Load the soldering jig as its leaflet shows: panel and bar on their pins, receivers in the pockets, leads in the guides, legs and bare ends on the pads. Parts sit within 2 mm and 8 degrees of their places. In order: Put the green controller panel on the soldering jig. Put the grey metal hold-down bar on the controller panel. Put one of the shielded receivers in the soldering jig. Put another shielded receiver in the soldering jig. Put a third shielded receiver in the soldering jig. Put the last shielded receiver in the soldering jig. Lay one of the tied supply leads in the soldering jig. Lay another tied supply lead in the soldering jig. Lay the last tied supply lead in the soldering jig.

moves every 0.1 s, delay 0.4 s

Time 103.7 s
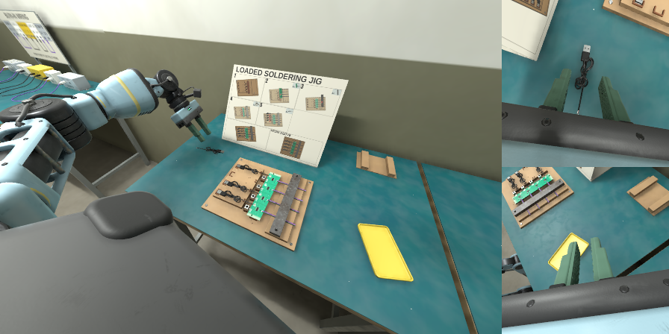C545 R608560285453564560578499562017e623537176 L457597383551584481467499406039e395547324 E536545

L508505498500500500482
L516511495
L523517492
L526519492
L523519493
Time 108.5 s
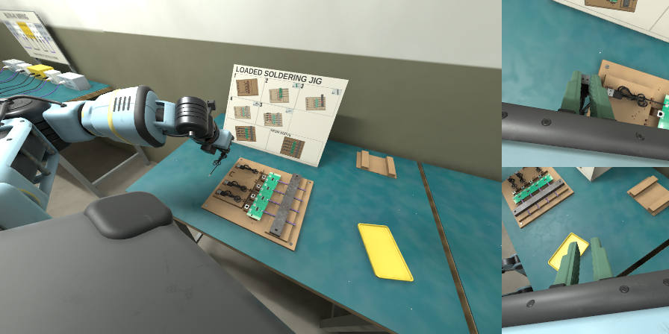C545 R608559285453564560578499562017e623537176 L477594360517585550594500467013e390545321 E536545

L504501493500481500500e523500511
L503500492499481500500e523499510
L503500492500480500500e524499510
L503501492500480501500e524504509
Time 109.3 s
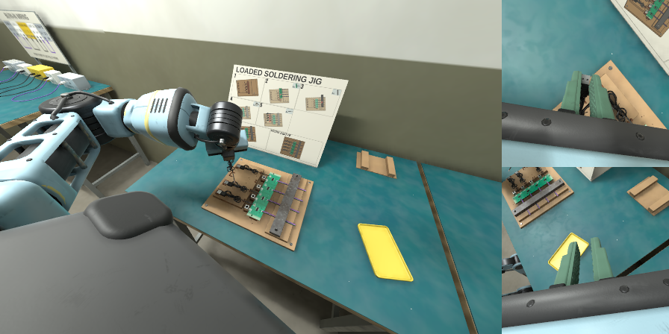C545 R608560285453564560578499562017e623537176 L479594354487585552597500524013e409547331 E536545

L503501493499481500500e521483504
L503502493499481500500e519484504
L504501492500481499500e518484502
L503501492500481500500e517486502
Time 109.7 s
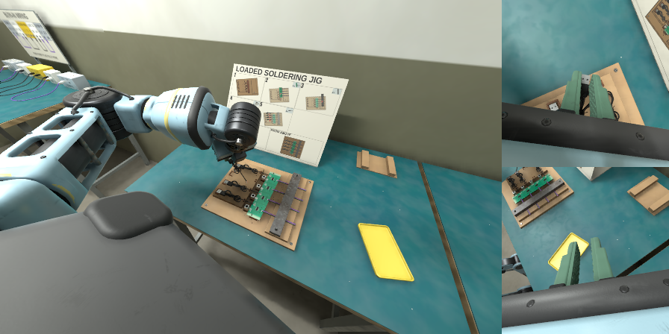C546 R608559285453564560578499562017e623537176 L481594350472584546586500551013e418545333 E536545

L503503493500482500500e516488501
L502511493500484500500e513496501
L503512496500487499500e513492500
L501518497500492500500e510495500
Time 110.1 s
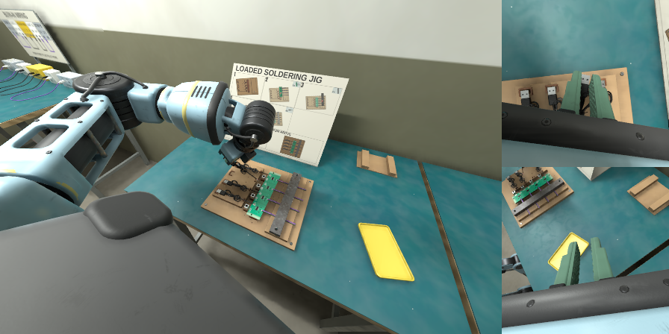C546 R607560285453565560578499562017e623537176 L482595347460584536568500574013e427539335 E536545

Re500501499 L501515499500496500500
L500510499
hold
hold
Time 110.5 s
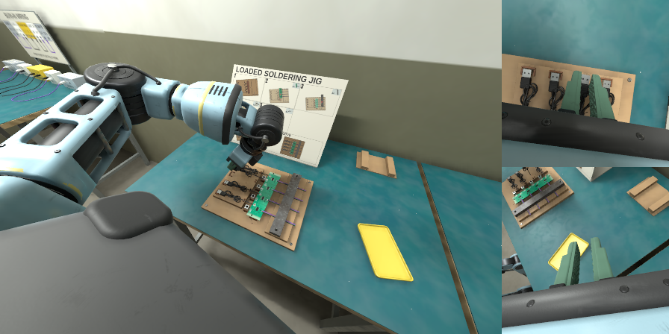C545 R608560285453564560578499562017e623537176 L483599344453584526548500588013e433535335 E536545

L500501500
hold
L500503500
L500504500501500500500
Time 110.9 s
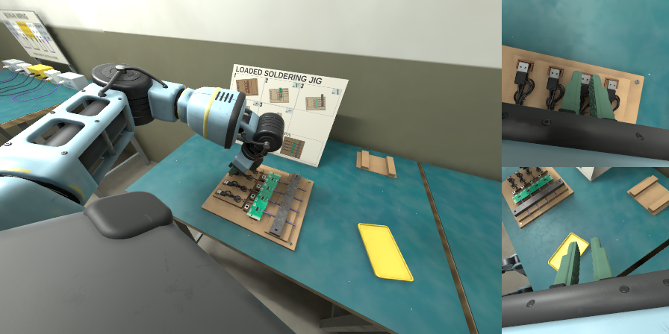C545 R608559285453564560578499562017e623537176 L483603344452584524545500589013e435536335 E536545

L499504500
L500504500
L500503500
L500503500
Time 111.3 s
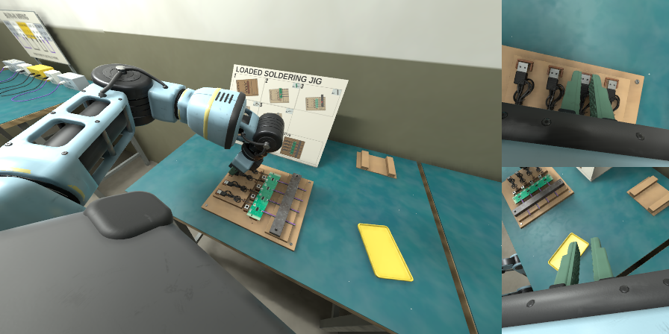C545 R608560285453564560578499562017e623537176 L483603344452584524545500589013e435536335 E536545

L500503500e501498500
L500503500
hold
hold
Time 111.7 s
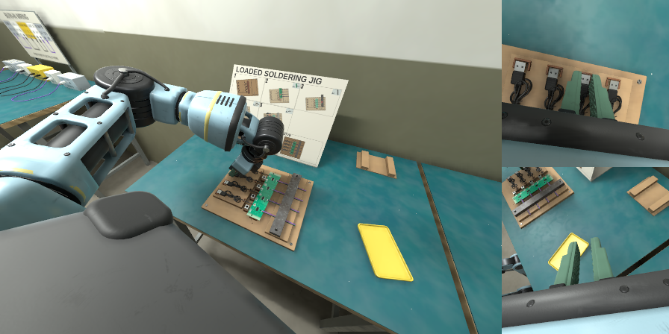C545 R608560285453564560578499562017e623537176 L483605344452584525545500589013e435537336 E536545

hold
L500502500500500500510
L500502500500500500506
hold
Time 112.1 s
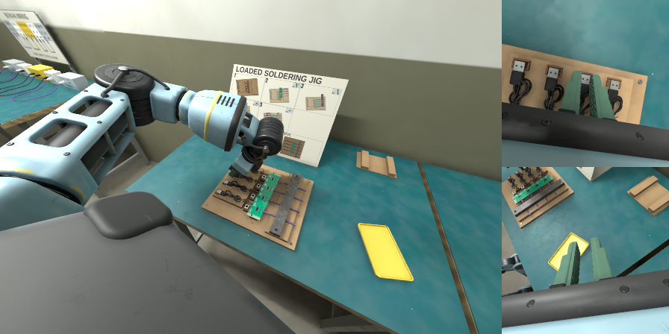C545 R608559285453564560578499562017e623537176 L483605344452584525545499589013e435536336 E536545

hold
L500494500
L502482499e500488499
Re500500500 L498474502500503500500e496477497
L488472509501509502500e485476496
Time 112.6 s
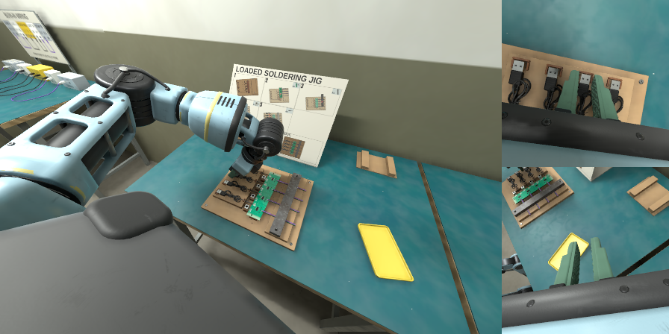C545 R608559285453564560578499562017e623537176 L483606344452584525545500589019e435536335 E536545

L475478516501514503540e471484495
L465485522502517504540
L459490526503518504537
L457492526503519503500
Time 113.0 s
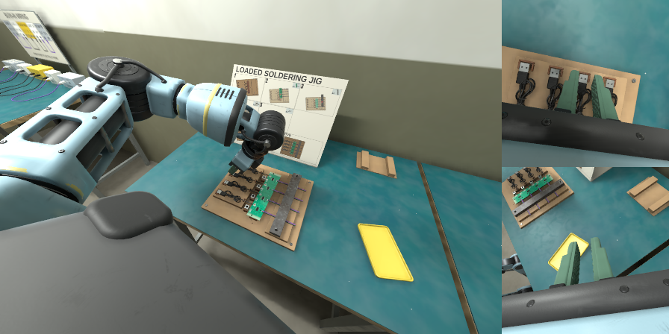C545 R608559285453564560578499562017e623537176 L483599344452584526547499589019e435531335 E536545

L457492523503519503500
L456492520504519503500
L455492518504519503500
L453492516504519503500
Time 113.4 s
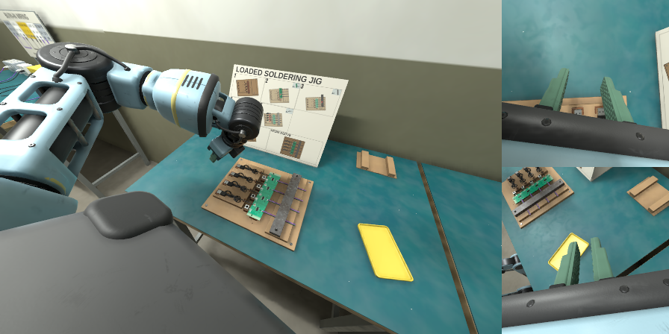C545 R608560285453564560578499562017e623537176 L469592353456581539566500575051e418527332 E536545

L452492514504519503500
L451492511505519502500
L450492510505519502500
L449492509505519502500e460533435
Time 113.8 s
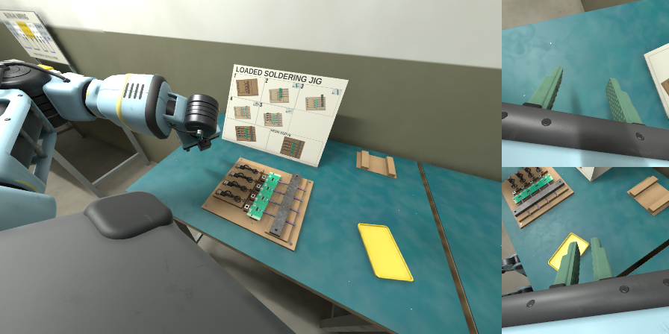C545 R608560285453564560578499562017e623537176 L450588363466577554585500553060e393533322 E536545

L449492508505518501500e469530434
L449492506505518501500
L453493505505518500500
L456495504504516500500
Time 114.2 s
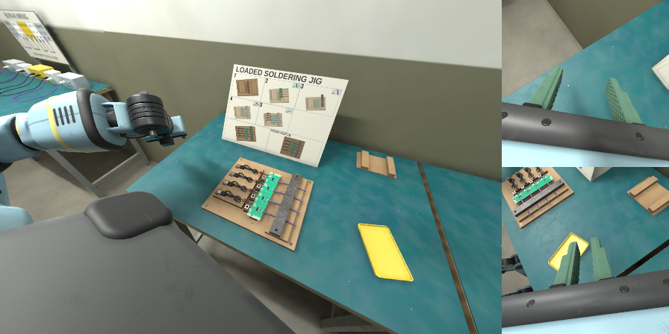C545 R608560285453564560578499562017e623537176 L429584368482572567596500527060e369549299 E536545

L464494503504512500500e496510469
L475496502503508500500
L486497501502505500500
hold
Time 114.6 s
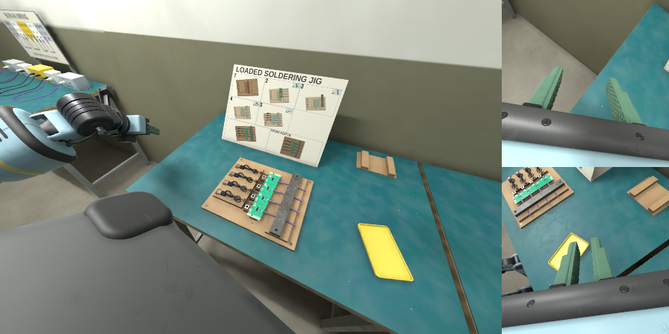C545 R608559285453564560578499562017e623537176 L408581372501568574600500500060e359559272 E536545

L499500500
hold
hold
hold
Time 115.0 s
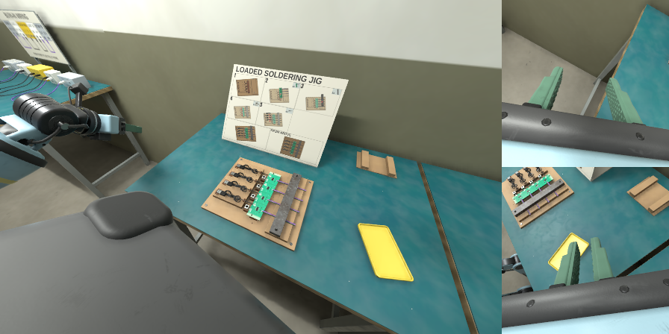C545 R608559285453564560578499562017e623537176 L396579373511564576599499486060e357561263 E536545

hold
hold
hold
hold
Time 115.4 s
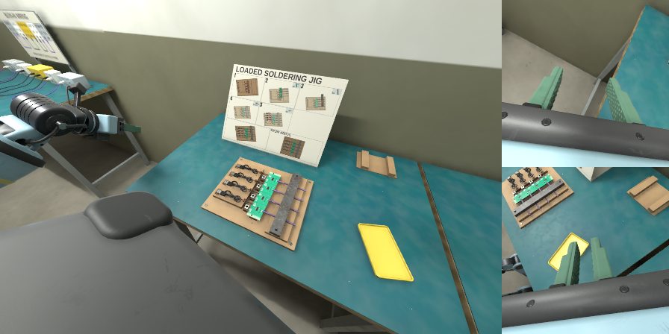C545 R608559285453564560578499562017e623537176 L396579373511564576599500485060e357561262 E536545

hold
hold
hold
hold
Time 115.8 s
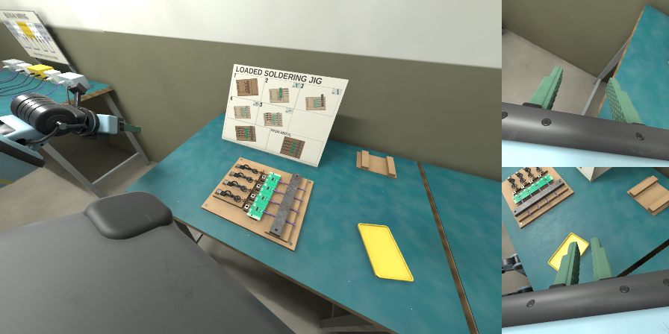C545 R608559285453564560578499562017e623537176 L396579373511564576599500486060e357561262 E536545

done
